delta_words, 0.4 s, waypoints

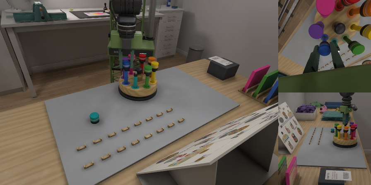R -34 304 611, 0 100 0, 100 0 6, 30. Base. Camera 442, 3 57 82, 100 -6 0

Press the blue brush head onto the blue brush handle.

R down 7 tipaway 0 close 30 B500500500
